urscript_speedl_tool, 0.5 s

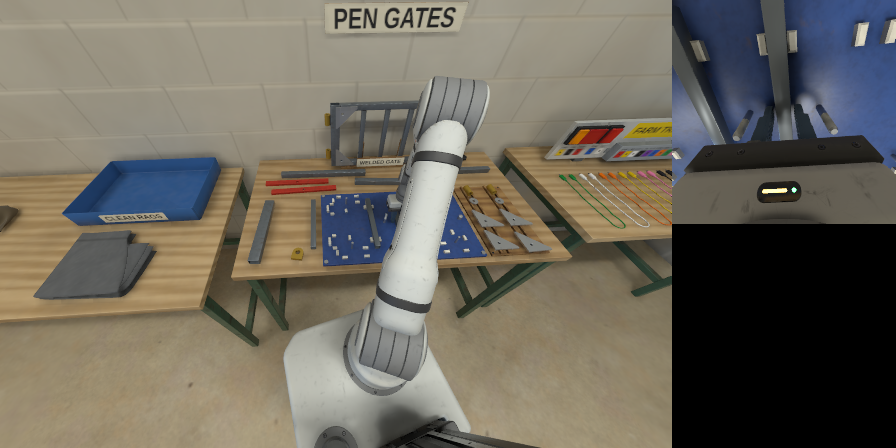R 249 690 586, 0 100 0, 100 0 7, 29. Base. Camera 708, 0 78 63, 100 0 0

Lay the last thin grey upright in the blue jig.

speedl(in_tool([0.013, -0.046, -0.123, 0.00, 0.00, 0.00]), a=5)
rq_move(188)
set_base([0.000, 0.000, 0.000])
